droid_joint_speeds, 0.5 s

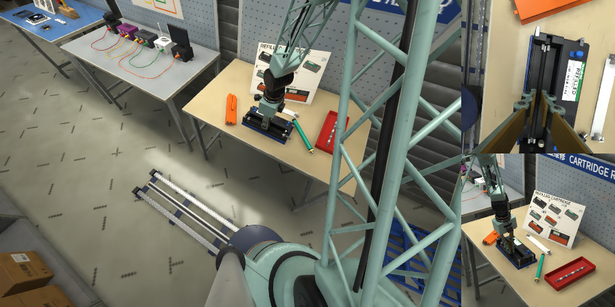R joints -34 43 118 -22 13 -35, 636 376 51, 14 0 -99, 99 0 14, 11. Torso joints 148. Camera 35 245 759, 41 25 -88, 53 -85 0

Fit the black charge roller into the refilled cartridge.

[0.00, 0.00, 0.00, 0.00, -0.01, 0.01, 0.85, 0.000]
